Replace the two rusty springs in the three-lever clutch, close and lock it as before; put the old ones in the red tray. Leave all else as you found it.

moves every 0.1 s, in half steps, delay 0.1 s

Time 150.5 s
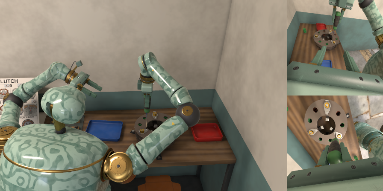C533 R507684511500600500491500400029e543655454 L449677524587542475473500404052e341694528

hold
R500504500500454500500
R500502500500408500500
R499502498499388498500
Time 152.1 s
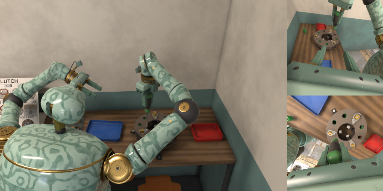C533 R507684511499600499562501579029e541648450 L449677524587542475473500404052e341694528

R500502500500384500500
R500502500500386500500
R500502500500396500500
R500496500
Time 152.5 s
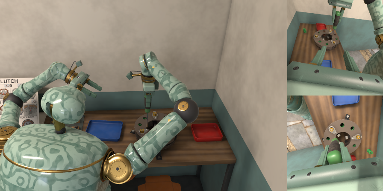C533 R508684511499600499485501599029e540647449 L449677524587542475473500404052e341694528

R500492500500498500500
R500490500502554499500
R498494501502590499500
R500498500501606502500
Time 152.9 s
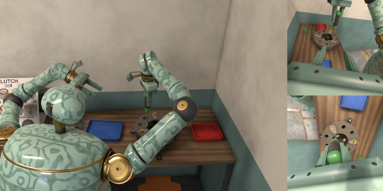C533 R508683511499600499476501597029e540646449 L449677524587542475473500404052e341694528

R500500500501608502500
R501500497502608499500
R499498496502608499500
R499498496500608500500
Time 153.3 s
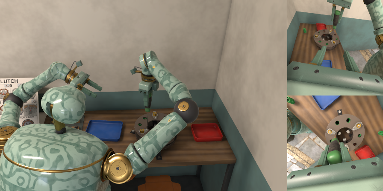C533 R508683511499600500551501586029e540648450 L449677524587542475473500404052e341694528

R499498498500608500500
R499500498500608500500
R499500498500608500500
R499498498503608501500
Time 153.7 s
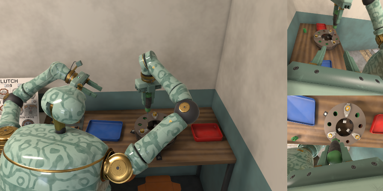C533 R508683511500600500597500525029e541649451 L449677524587542475473500404052e341694528

R499498498502610499500
R497498497500608500500
R497500499500608500500
R499500498501608502500
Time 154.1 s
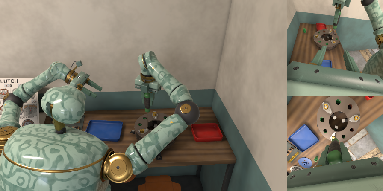C533 R508683511500600500586500449029e542651452 L449677524587542475473500404052e341694528

R499500498501602502500
R499502498500566500500
R498502501
R497502503
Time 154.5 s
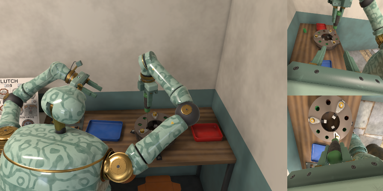C533 R507684511500600500536500407029e542653453 L449677524587542475473500404052e341694528

R496502506
R494502508
R494502508
R499504503
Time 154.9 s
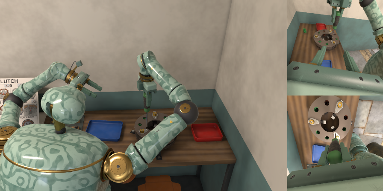C533 R507684512502600498535497406029e541652455 L449677524587542475473500404052e341694528

R504506494
R504506492
hold
hold
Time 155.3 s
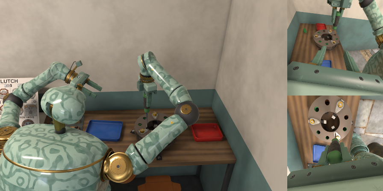C533 R507684511501600500535500406029e542654454 L449677524587542475473500404052e341694528

hold
R500502500498454501500
R498502501498410501500
R498502501498388501500
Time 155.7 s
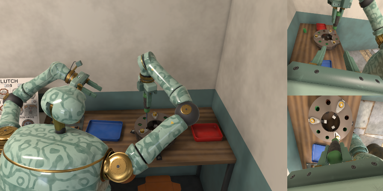C533 R507684511501600500545500411029e542653454 L449677524587542475473500404052e341694528

R499502498498386501500
R499502498498386501500
R499502498500386500500
R501502497500384500500
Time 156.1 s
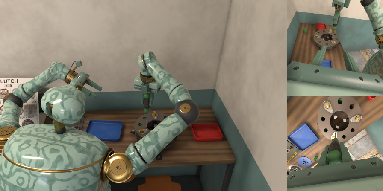C533 R507684511500600499598500480029e541650452 L449677524587542475473500404052e341694528

R501502497500384500500
R501502497499386498500
R501502497499386498500
R504502499499384498500
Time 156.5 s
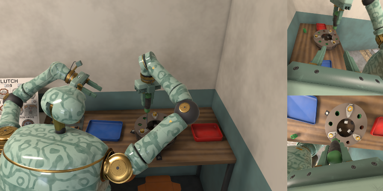C533 R507684511499600499587501549029e541649451 L449677524587542475473500404052e341694528

R504502499499384498500
R504502499499386498500
R503502501499386498500
R503502501499386498500
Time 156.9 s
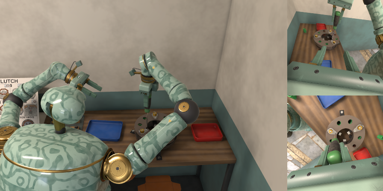C533 R507684511499600499524501597029e541648450 L449677524587542475473500404052e341694528

R503500501499394498500
R503496501501442497500
R502492499501500497500
R501490497502556499500
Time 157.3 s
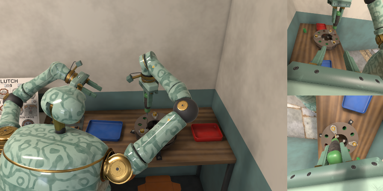C533 R507684511499600498460501592029e540646449 L449677524587542475473500404052e341694528

R498492494502590499500
R498498494500604500500
R497500497500608500500
R496500499500608500500
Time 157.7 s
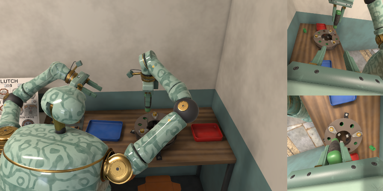C533 R508683510500600499523501597029e540647450 L449677524587542475473500404052e341694528

R496498499502608499500
R496498501502608499500
R496500501502608499500
R496500501500610500500
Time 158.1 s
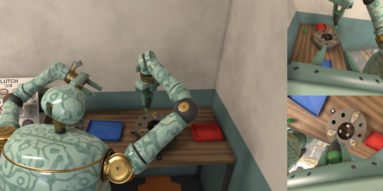C533 R507683511500600499580500561029e541648451 L449677524587542475473500404052e341694528

R496498501500610500500
R498498501500608500500
R501500502502608499500
R501500502502608499500
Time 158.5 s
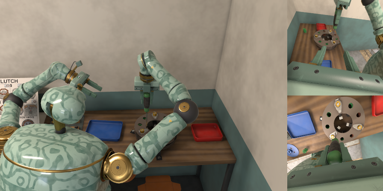C533 R506683511500600499599500486029e541650452 L449677524587542475473500404052e341694528

R501498502500608500500
R501498502500608500500
R501500502500602500500
R500502500502564499500
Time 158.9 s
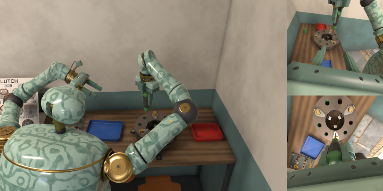C533 R507683512500600499560499420029e541652454 L449677524587542475473500404052e341694528

R501502497500524500500
R502502493500504500500
R503500491
R505502490
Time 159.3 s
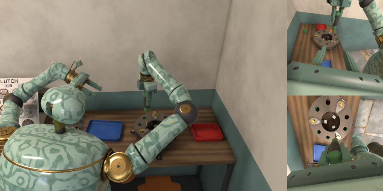C533 R507684512500600500535500406029e542653454 L449677524587542475473500404052e341694528

R504502492
R499504498
R497506503
R497506505
